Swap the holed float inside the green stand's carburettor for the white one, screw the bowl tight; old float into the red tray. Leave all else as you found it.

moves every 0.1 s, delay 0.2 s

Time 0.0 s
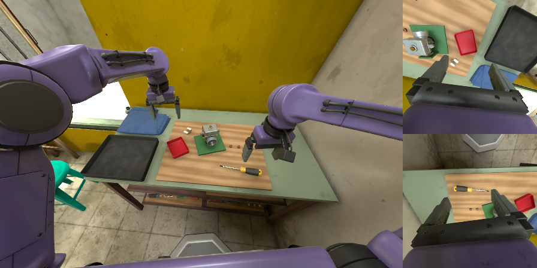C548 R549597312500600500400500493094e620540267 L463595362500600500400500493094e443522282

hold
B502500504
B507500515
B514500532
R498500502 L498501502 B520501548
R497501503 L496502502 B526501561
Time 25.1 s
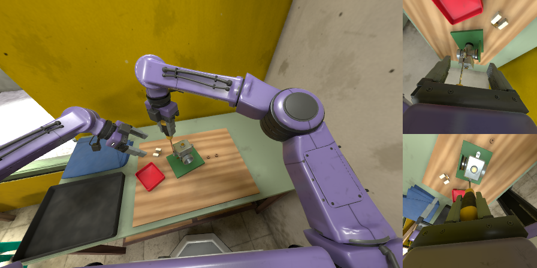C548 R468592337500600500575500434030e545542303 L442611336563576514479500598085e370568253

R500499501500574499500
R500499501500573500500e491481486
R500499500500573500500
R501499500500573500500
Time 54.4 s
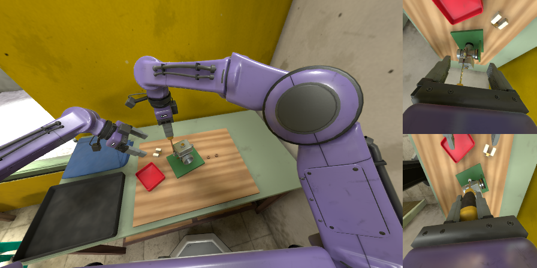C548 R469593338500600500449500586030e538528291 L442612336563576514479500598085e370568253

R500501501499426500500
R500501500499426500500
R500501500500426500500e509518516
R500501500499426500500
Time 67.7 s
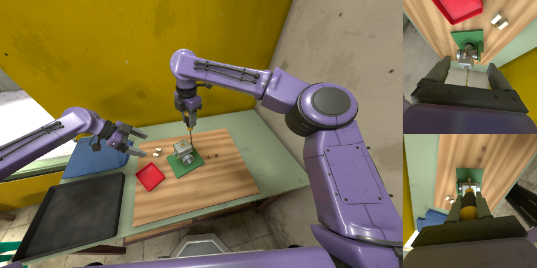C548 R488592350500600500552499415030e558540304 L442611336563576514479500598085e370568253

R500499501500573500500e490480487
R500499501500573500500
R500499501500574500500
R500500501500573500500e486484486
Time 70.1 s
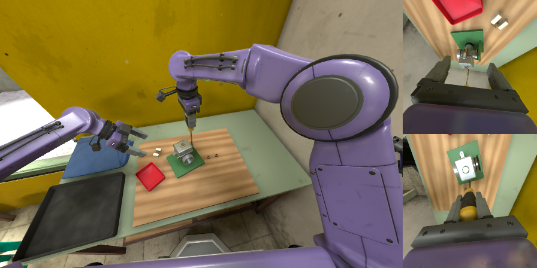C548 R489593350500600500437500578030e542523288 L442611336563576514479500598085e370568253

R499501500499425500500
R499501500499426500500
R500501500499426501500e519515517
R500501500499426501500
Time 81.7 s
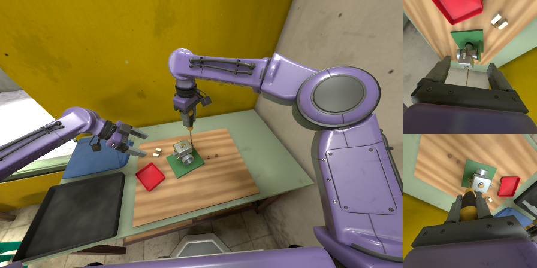C548 R488592350500600500429500430030e552530297 L442612336563576514479500598085e370568253

R501499500500573500500e484486485
R501499500500573500500
R501499500500573500500
R502500500500574500500e482490484
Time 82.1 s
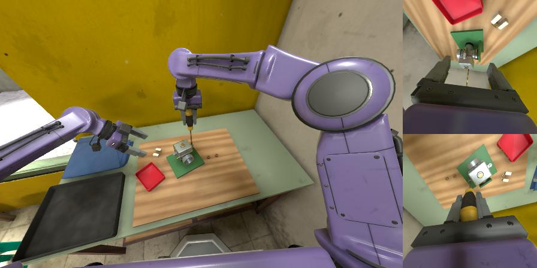C548 R488592350500600500401500512030e547526292 L442611336563576514479500598085e370568253

R501500499501574500500
R501500499501573500500
R501500499501573500500e481494485
R501500499500569500500e486497490
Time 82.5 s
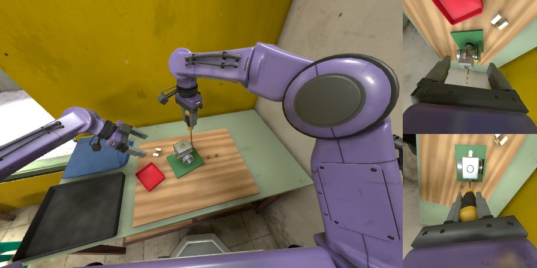C548 R489592350500600500447500585030e540522286 L442612336563576514479500598085e370568253

R501502499500549500500e494500497
R501504500
R500504500500501500500
R500503500500487500500
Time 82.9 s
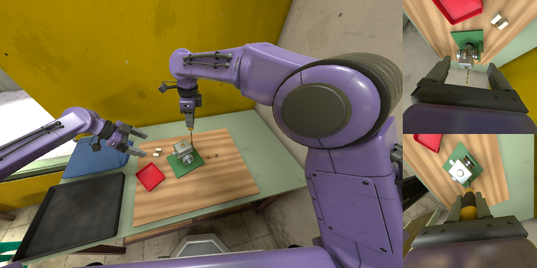C548 R489593350500600500509500600030e537521283 L442611336563576514479500598085e370568253

R500501500500465500500e511502509
R500501500500446500500
R500501501499431500500
R500501501499427500500e521510518
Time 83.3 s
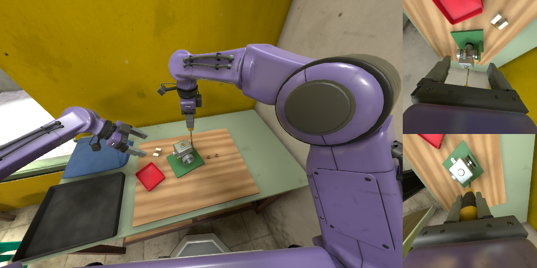C548 R489593350500600501476500597030e540522286 L442611336563576514479500598085e370568253

R500501501499426500500
R500501501499426500500
R500501501499426500500
R499501500499426500500
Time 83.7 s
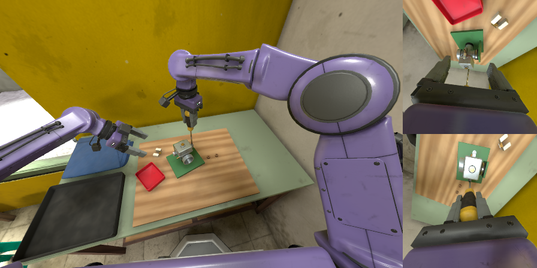C548 R488593350501600500409500542030e547525291 L442611336563576514479500598085e370568253

R499501500499426500500
R499501499499427500500
R500501499499427501500e517517516
R500501499499426501500
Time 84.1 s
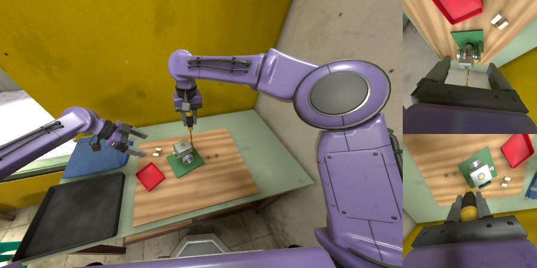C548 R488593350501600500411501455030e551529296 L442611336563576514479500598085e370568253

R500501499499426501500
R500501499499426500500e512522515
R500501499499426500500
R500501499499426500500
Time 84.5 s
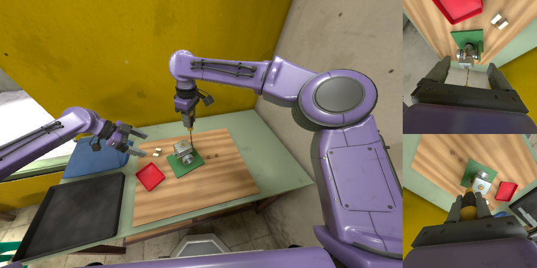C548 R488593350500600501479501402030e556535301 L442611336563576514479500598085e370568253

R501501499499426500500e509524513
R501501499499427500500
R501501499499427500500
R501501499499427500500e505525510
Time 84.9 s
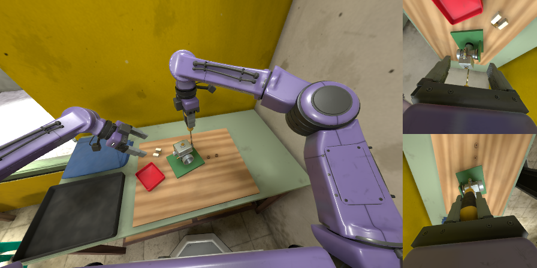C548 R488593350501600501564500423030e559543305 L442611336563576514479500598085e370568253

R501501499499426500500
R502501499499426500500e502528510
R502501500499426500500
R502501500499426500500
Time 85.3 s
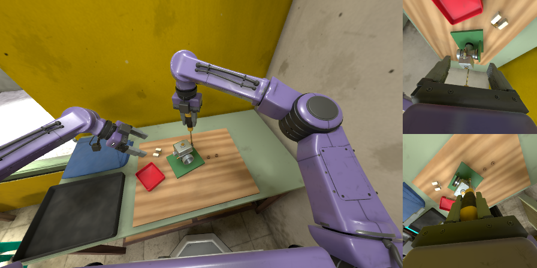C548 R488593350501600501600499490030e560549308 L442611336563576514479500598085e370568253

R501501501499426500500e496525506
R501501501499427500500
R501501501499427500500e492528505
R501501501499431500500
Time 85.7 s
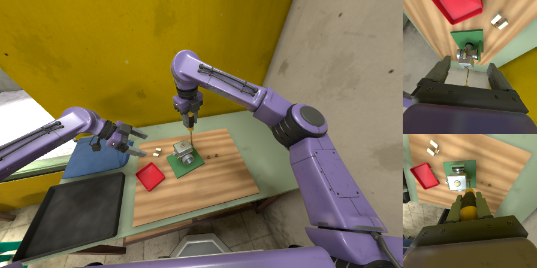C548 R489593350500600500569500572030e560558310 L442611336563576514479500598085e370568253

R501501500500451500500
R500501500500475500500
hold
hold
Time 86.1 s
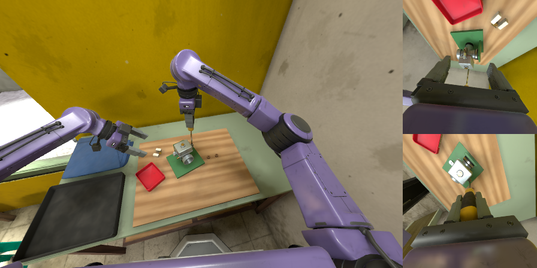C548 R489593350500600500501500600030e558567312 L442612336563576514479500598085e370568253

hold
R500499500500506500500
R500497499500515500500
R500496499500535500500e504487498
R500496499500554500500e505480497
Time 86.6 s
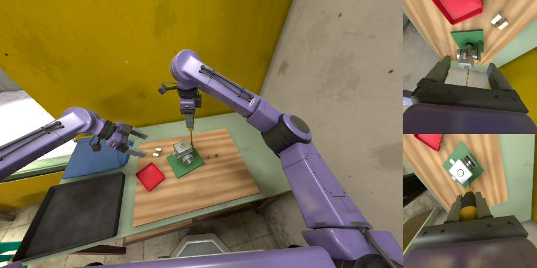C548 R489593350500600500503500600030e558566312 L442612336563576514479500598085e370568253

R500497499500568500500e506477496
R500498499500573500500
R500499499500574500500e505475494
R500499499501574500500
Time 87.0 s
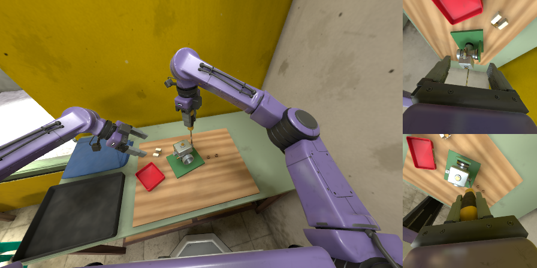C548 R489592350500600500563500578030e559558310 L442611336563576514479500598085e370568253

R499499499501573500500e501477493
R499499499500573500500
R499499499500573500500
R499499500500574500500e496477491
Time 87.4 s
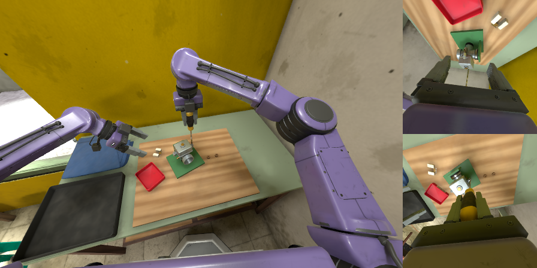C548 R488592350500600500600500499030e560550308 L442611336563576514479500598085e370568253

R499499501500574500500
R500500501500573500500
R500500501500573500500e492479489
R500499501500573500500
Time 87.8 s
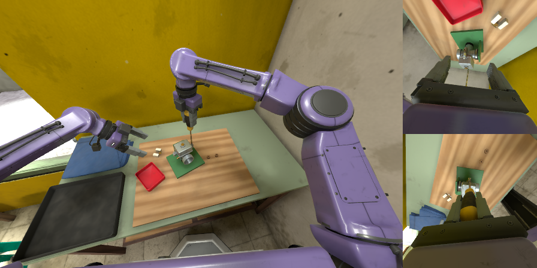C548 R488592350500600500562500421030e559541304 L442611336563576514479500598085e370568253

R500499501500574500500
R500499501500574500500e489481487
R501499501500574500500
R501499500500573500500
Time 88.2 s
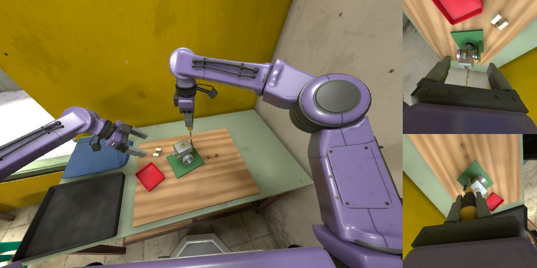C548 R488592350500600500488500401030e556536301 L442611336563576514479500598085e370568253

R501499501500573500500e486483486
R501499500500573500500
R501499500500573499500
R501499500500573500500e484488485
